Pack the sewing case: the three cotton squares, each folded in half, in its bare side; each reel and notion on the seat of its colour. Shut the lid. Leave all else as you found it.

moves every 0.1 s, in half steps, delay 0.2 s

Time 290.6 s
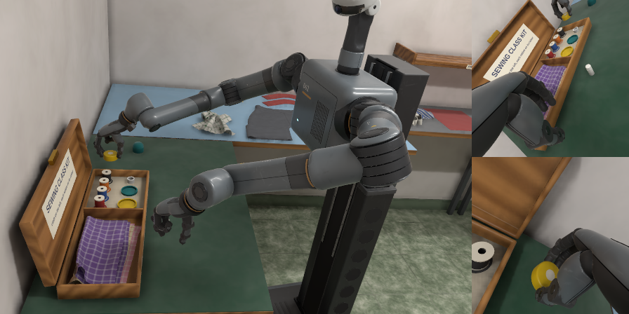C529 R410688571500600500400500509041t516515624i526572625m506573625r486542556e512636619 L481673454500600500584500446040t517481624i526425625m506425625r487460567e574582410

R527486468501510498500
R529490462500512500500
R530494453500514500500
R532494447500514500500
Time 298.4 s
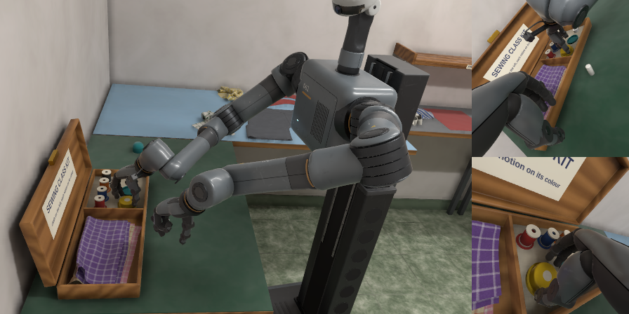C529 R437693516500600500416500555050t517513624i527580625m506580625r487540566e509647578 L481673454500600500584500446040t517481624i526425625m506425625r487460567e574583410

hold
hold
R502492504t500498500i500502500m500502500 Lt500499500i500501500m500501500
R503482510501498498500
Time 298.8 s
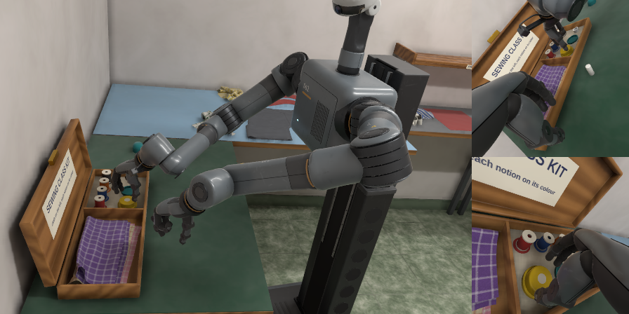C529 R437690516500600500416500555050t517513624i527580625m506580625r487540566e509646578 L481673454500600500584500446040t517481624i526425625m506425625r487460567e574583410

R502478514501496498500
R501478518500494500500t500498500i500503500m500502500
R501482526500492500500t500497500i500504500m500503500
R499486534500492500500m500503500
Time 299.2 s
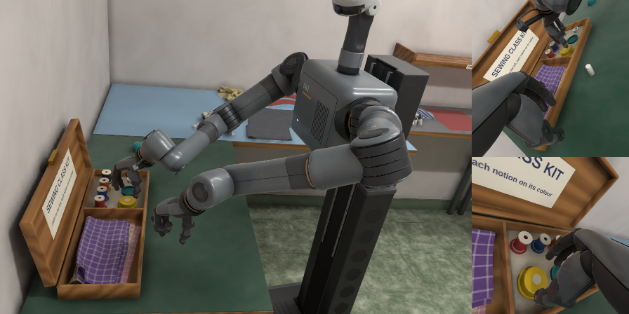C529 R437687518500600500415500553053t517512624i527581625m506582625r487540566e508646582 L481673454500600500584500446038t517480624i526426625m506426625r487460567e574583410

R498490543500490500500
R496492552500488500500e504498558 Lt500498500i500501500m500501500
R494492561500486500500 L499500504t500494499i500503499m500503499
R494492565500484500500 L498500509t500498500i500502500m500502500
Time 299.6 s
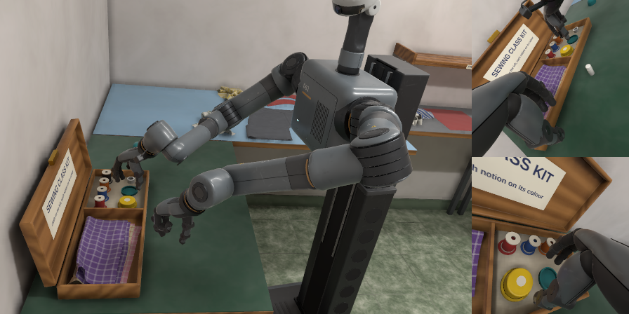C529 R437684526500600500412500547059t517509624i527585625m506585625r487540566e509647592 L481673454500600500584500446038t517480624i526426625m506426625r487460567e574583410

R494494571500484500500 L498502516
R494494575500484500500 L496504522
R491496576501484498500 L493504530
R490496577501484498500e521482568 L492506534
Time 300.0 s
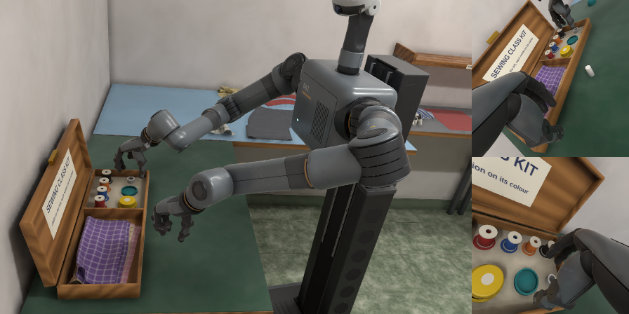C529 R436683540500600500407500536059t517509624i527585625m506585625r487540566e513646607 L481673457500600500584500446033t517478624i526428625m506428625r487460567e572583411

R492498574500486500500e522480567 L491508538
R492498571500486500500 L490506543
R492500571500486500500 L491506546
R490500573500486500500 L491508546
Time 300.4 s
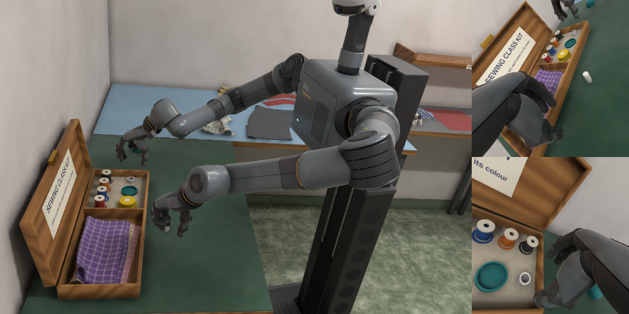C529 R434682557500600501403500525059t517509624i527585625m506585625r487540566e518642621 L479675464500600499584499446034t517478624i526428625m506428625r487460567e568586412

R491502576500488500500 L490510547
R490502580500486500500 L487508548502502501500
R490504583500486500500 L490510547
R489506584500486500500e528464546 L489510544500500500500e472514514
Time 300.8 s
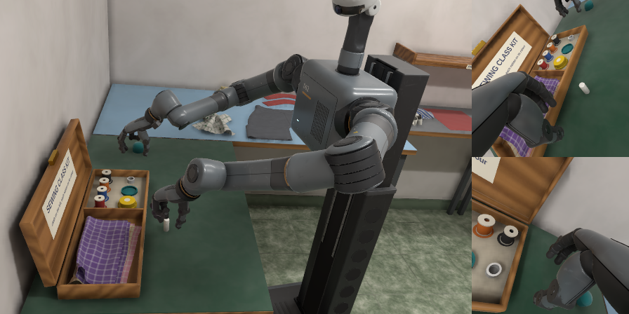C529 R431682573500600501401500515059t517509624i527585625m506585625r487540566e524638632 L476677475500600500584500446034t517478624i526428625m506428625r487460567e562591414

R489506582500488500500 L492512541
R490506577500488500500 L491510538
R491508568500488500500 L493510532
R490506563500488500500 L494510528t500499500i500501500m500501500
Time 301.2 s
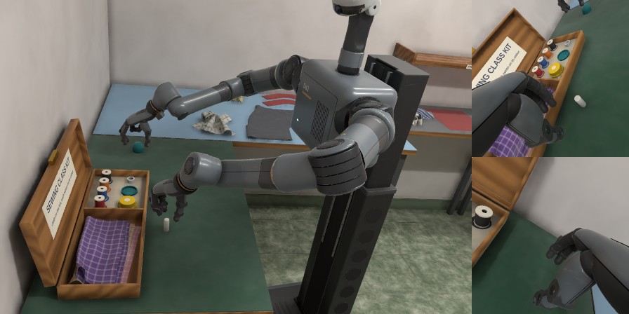C529 R429684590500600501400500505059t517509624i527585625m506585625r487540566e530631641 L474679484500600500584500445034t517478624i526428625m506428625r487460567e556594417

R493506552500490500500 L496512525
R495508544500492500500 L498514523
R496510535500494500500 L496516522
R497512528500494500500 L496518522
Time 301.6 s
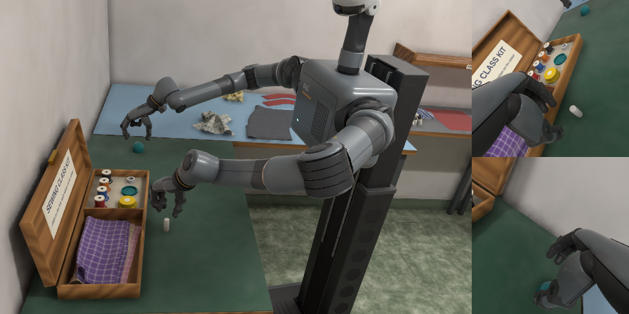C529 R427685603500600500400500496059t517509624i527585625m506585625r487540566e533627645 L473681490500600500584500445032t517478624i526429625m506429625r487460567e553598419

R496516525500494500500 L497518520
R498516523500494500500 L497518518
R498516519500496500500 L497516518
R500516517500496500500 L498514513
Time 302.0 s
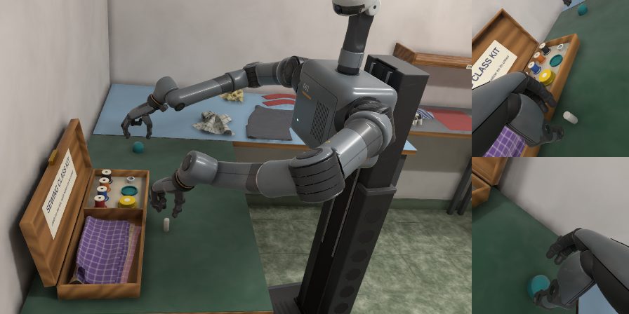C529 R426688609500600500400500491059t517509624i527585625m506585625r487540566e534626645 L472685495500600500584500445032t517477624i526429625m506429625r487460567e550603421

R499512512 L498510509
R500506507500498500500 L499506504
R499502502
L502502501
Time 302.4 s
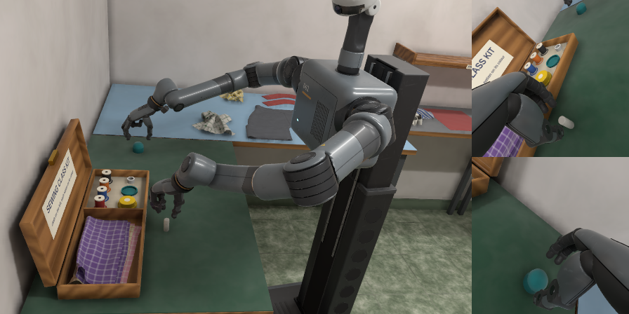C529 R426691613500600500401500489059t517509624i527585625m506585625r487540566e534626645 L472688497500600500584500445032t517477624i526429625m506429625r487460567e549605423

hold
L500500500
R500502500 L500500500
R500508500 L500508500
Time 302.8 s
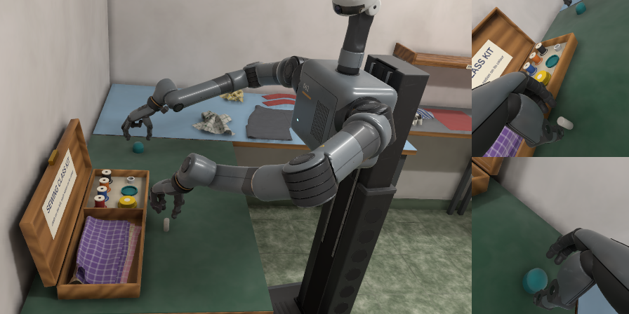C529 R426691613500600500401500488059t517509624i527585625m506585625r487540566e534626645 L472688498500600500584500445032t517477624i526429625m506429625r487460567e548605423

R500516500 L500516500
R498524499 L497524500
R498528499 L497526500t500499500i500501500m500501500
R498526499 L500524500e495512506
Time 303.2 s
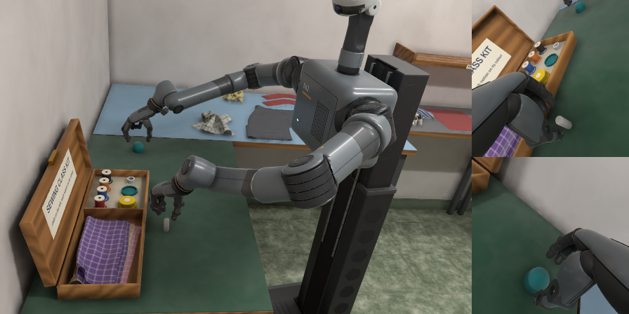C529 R426695613500600500401500488059t517509624i527585625m506585625r487540566e533628644 L471691498500600500584500446032t517477624i526429625m506429625r487460567e548608423

R500522500 L500522500
R500520500 L500520500
R500518500 L503520500
R501514498 L500514500
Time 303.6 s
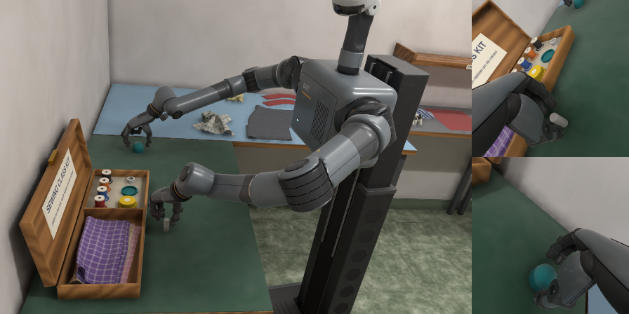C529 R425700613500600500401500488059t517509624i527585625m506585625r487540566e533631643 L471696498500600500584500445030t517477624i526430625m506430625r487460567e548611424

R501510498 L500510500
hold
hold
hold
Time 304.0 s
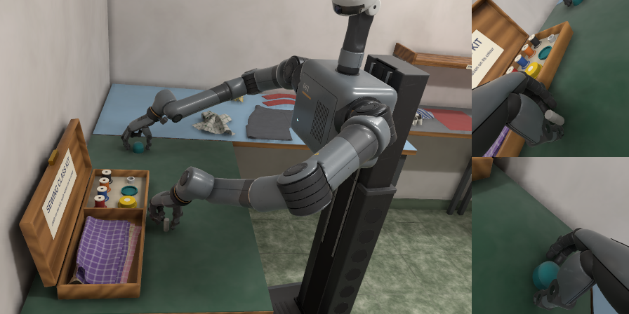C529 R425702613500600500401500488059t517509624i527585625m506585625r487540566e533632642 L471699498500600500584500446030t517477624i526430625m506430625r487460567e548612425

Rt500505500i499495500m500495500 Lt500494500i499505500m500505500
hold
Ri499495500m500495500 Lt500494500i499506500m500505500
Rt500504500i500495500m500495500 Lt500494500i499506500m500505500
Ri500495500m500495500 Lt499495500i499506500m500505500
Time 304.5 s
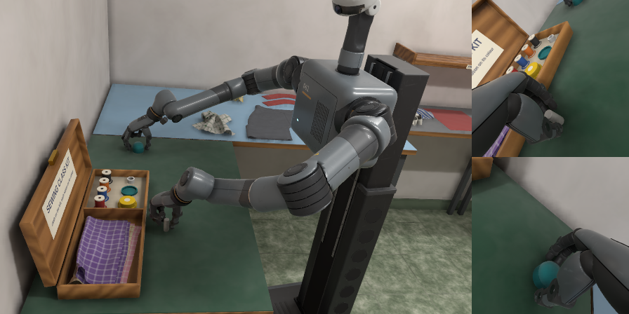C529 R425702613500600500401500488050t517513624i527580625m506580625r487540566e533632642 L471699498500600500584500446020t517471624i525435625m506434625r487460567e548612425

Rt500504500i500495500m500495500 Lt499494500i499506500m500505500
Rt500504500i500495500m500495500 Lt500494500i499506500m500506500
Rt500504500i500495500m500495500 Lt500499500i500501500m500505500
Rt500499500i500495500m500495500 Lt501500499m500506500
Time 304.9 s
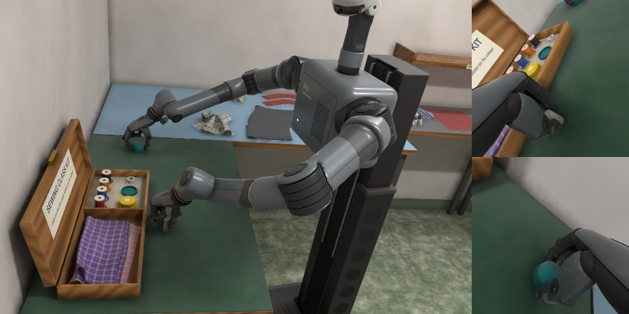C529 R425702613500600500401500488041t517517624i526575625m506574625r487540566e533632642 L471699498500600500584500446010t516467625i525440626m506440625r487460567e548612425

Rt500503500i500499500m500499500 Lt501493498i500505498m500501499
Rt500508499i500499500m500499499r500500499 Lt501488497i499507498m500502498r500500498
Rt501513498i500498499m500498499r500500497 Lt501487497i499507498r500500497
Ri500496499m500496498 Lm500503498
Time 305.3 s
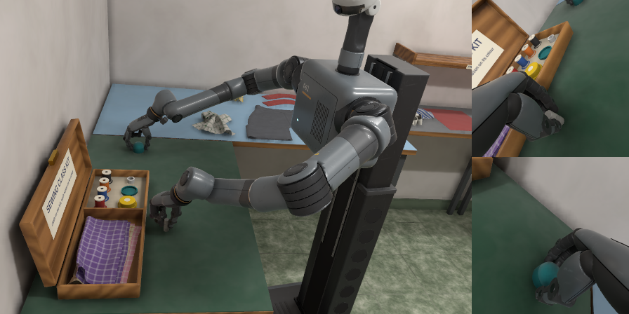C529 R425702613500600500401500488039t517517624i526573625m506572625r487540566e533632642 L471699498500600500584500446008t516466624i525441625m506442625r487460566e548612425

Rt501511498i499493499m500493498r500500497 Li499508498r500500497
Rr500500497 Lr500500497
Rr500500497
Rr500500497 Lr500500497
